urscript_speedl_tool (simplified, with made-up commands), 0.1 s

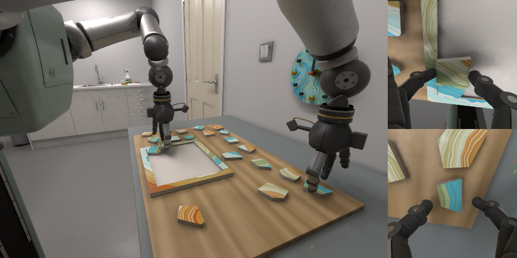R 298 254 363, 0 100 1, 79 -1 61, 56, tips 0 -38 145, 23 102 129, 0 36 147, -23 102 129. L -114 244 600, -3 100 7, 36 8 -93, 44, tips 0 32 145, 23 -91 138, 0 -30 147, -23 -91 138. Base. Camera 305, -1 31 95, 100 2 0

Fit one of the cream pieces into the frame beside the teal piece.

right: speedl(in_tool([0.000, 0.000, 0.000, 0.00, 0.00, 0.00]), a=5)
right: rq_move(152)
right: set_thumb([0.000, -0.030, 0.010])
right: set_index([0.000, 0.020, -0.030])
right: set_middle([0.000, 0.039, 0.010])
right: set_ring([0.000, 0.020, -0.030])
left: speedl(in_tool([0.004, 0.007, 0.041, 0.03, 0.05, -0.03]), a=5)
left: rq_move(195)
left: set_thumb([0.000, 0.000, 0.000])
left: set_index([0.000, 0.000, 0.000])
left: set_middle([0.000, 0.000, 0.000])
left: set_ring([0.000, 0.000, 0.000])
set_base([0.000, 0.000, 0.00])
